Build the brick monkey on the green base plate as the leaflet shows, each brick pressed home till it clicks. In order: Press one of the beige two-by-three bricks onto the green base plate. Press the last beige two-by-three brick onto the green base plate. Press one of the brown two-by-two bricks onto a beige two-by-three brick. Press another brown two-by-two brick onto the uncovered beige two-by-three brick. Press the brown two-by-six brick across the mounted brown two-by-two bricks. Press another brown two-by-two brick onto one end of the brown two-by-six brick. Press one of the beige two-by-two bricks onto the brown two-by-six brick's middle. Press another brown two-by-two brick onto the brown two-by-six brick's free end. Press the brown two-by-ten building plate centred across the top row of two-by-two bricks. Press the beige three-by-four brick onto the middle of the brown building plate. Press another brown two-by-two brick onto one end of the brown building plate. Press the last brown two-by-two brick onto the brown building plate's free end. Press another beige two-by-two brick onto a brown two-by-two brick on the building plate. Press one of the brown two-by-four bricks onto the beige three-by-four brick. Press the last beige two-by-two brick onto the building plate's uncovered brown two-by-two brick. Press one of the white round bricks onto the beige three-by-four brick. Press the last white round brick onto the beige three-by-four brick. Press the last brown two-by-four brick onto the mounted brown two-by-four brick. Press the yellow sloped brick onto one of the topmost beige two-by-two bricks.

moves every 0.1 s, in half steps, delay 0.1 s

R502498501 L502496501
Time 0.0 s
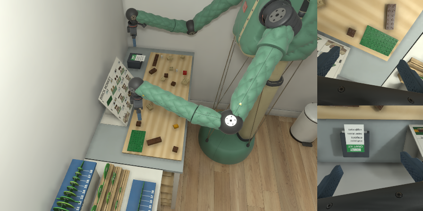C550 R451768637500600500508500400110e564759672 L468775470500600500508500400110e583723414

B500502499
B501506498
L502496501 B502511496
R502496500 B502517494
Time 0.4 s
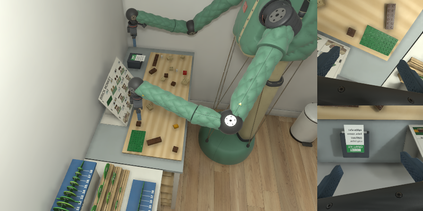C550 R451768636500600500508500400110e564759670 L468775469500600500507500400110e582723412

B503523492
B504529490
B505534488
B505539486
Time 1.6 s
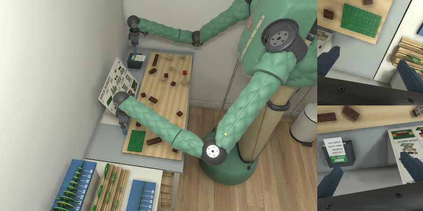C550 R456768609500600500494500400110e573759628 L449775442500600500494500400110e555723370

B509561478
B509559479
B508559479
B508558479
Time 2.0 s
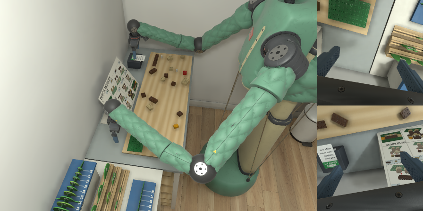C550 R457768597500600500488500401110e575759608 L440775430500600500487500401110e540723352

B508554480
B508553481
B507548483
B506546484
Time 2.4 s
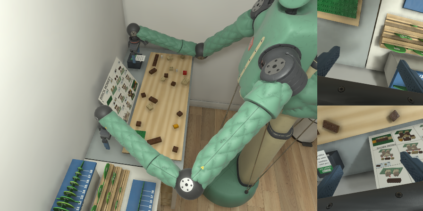C550 R457768586500600500482500402110e575759591 L431775420500600500482500402110e527723337

B505541486
B505535487
B504530489
B504526491
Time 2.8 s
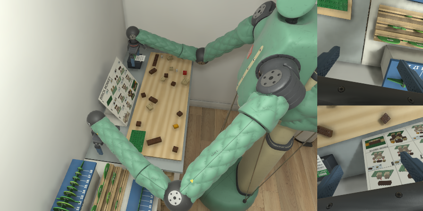C550 R457768578500600500478500402110e575759579 L424775414500600500478500402110e517723327

B503521493
B502514495
B501508497
hold
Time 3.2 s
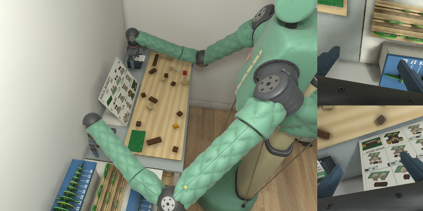C550 R456768575500600500477500403110e575759573 L421775411500600500477500403110e513723323

hold
hold
hold
hold
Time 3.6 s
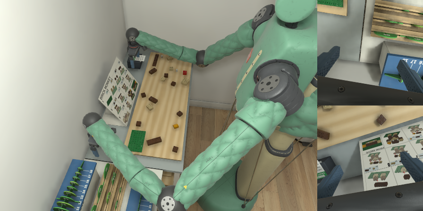C550 R456768575500600500477500403110e575759573 L421775412500600500477500403110e512723323

R518496522500496500460e510480539 L513498478
R537498549500492500460e533464584 L526496456
R556498577500490502460e556446618 L542494436
R566502591498488500500e568430632 L551496423
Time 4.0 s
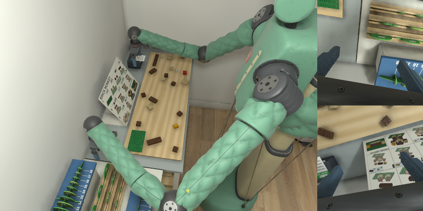C550 R462769583500600501482501402089e583754588 L425775403500600500477500403110e517722315

R570510598498488500460e574418630 L553496415
R567520597498486500478e572428606 L552498411
R563536587498486500500e564456566 L548498412
R560548584500486500500 L546500410
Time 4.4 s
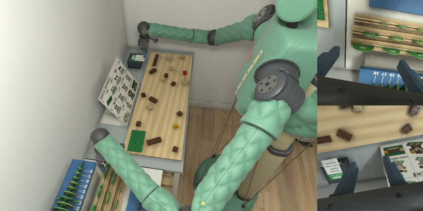C550 R476773603500600500491500400048e601740611 L436774385500600500477500403110e529715299

R557556581500488500500 L545500417
R557558579500488500500 L543498423
R557560579500486500500 L536498439
R557560579500486500500 L526498456
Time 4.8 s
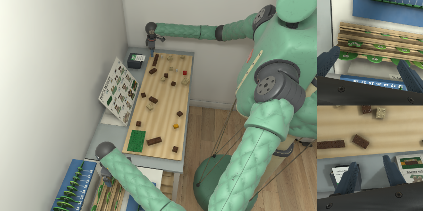C550 R488786619500600500501500400048e615737617 L444775369500600500477500403110e540707287

R557560581500486500500 L516496480
R557562579500486500500
R554560577500486500500e529504501
R557562579500486500500e528508495
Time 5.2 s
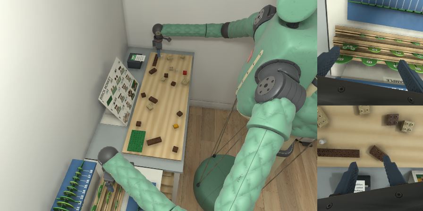C550 R499799636500600500511500401048e625735620 L446775367500600500477500403110e542705285

R556560577500488500500
R558558576502488500500
R556560577502486501500
R559560578500486502500
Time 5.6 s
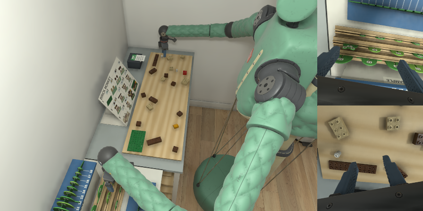C550 R511812652500600500521500402048e632734621 L446775367500600500477500403110e542705285

R553558573500488500500
R549556566500488500500
R536552547502490500500
R524538529502492500500
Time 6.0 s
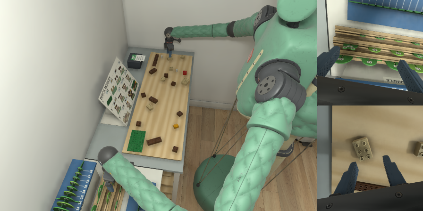C550 R520825666500600500529500404048e634734621 L446775367500600500477500403110e542705285

R511520512
hold
hold
hold
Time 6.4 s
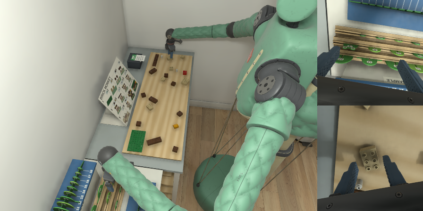C550 R522828667500600500531500405048e633734620 L446775367500600500477500403110e542705285

L501498498
hold
R501496498 L501498498
R501494498 L503496495
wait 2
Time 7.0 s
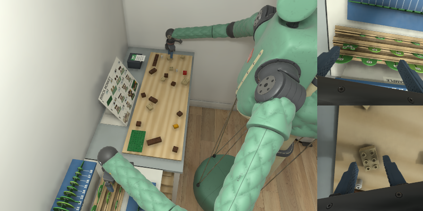C550 R521827667500600500531500405048e633734620 L446774366500600500477500403110e542705284

hold
R501512498
R500526498500498502500
R499534496500496502500
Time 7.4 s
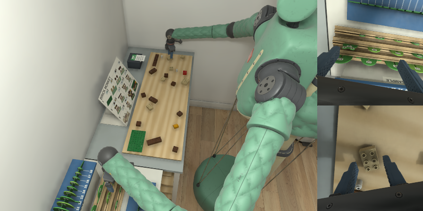C550 R521830667500600500531500405048e632736619 L446774366500600500477500403110e542705284

R500526498500496500500
R501516498
hold
hold
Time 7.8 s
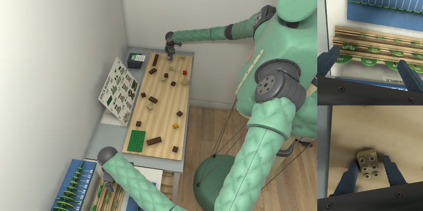C550 R521834667500600500533500406048e631737618 L446775366500600500477500403110e542705284

R502494500500500502460
R502496500500500502460
R502496500500500500460
R501498498500500500490
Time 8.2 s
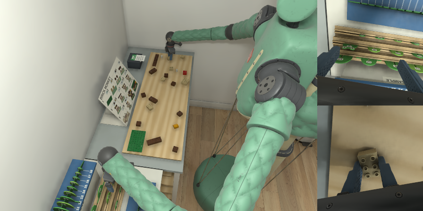C550 R521834667500600500533500406031e631737618 L446774366500600500477500403110e542705284

R501494496500500500490
R500470490500500500490
R497446478
R488446445500504500500
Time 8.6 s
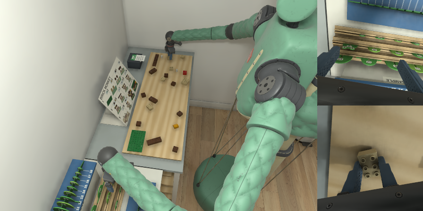C550 R520829665500600500533500406030e633735620 L446774366500600500477500403110e542705284

R480462410500506500500
R471480392500506500500
R470490388500506500500
R470498386498508500500
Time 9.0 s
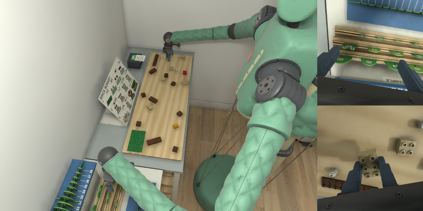C550 R515824645500600501529501404030e635738618 L446774366500600500477500403110e542705284

R470498386498508500500
R470496386500508500500
R470496388500508500500
R471498386498508500500
